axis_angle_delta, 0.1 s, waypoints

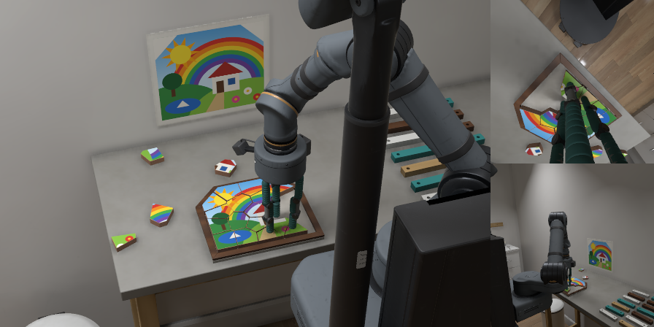R 380 133 816, 0 0 -100, -100 4 0, 39. Base. Camera -728 488 1947, 74 -19 -64, -27 -96 -2

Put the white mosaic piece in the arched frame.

position: 0.0 0.0 0.9; rotation: 0.18 0.07 0.98 0.7
base: 0.1 0.0 0.0
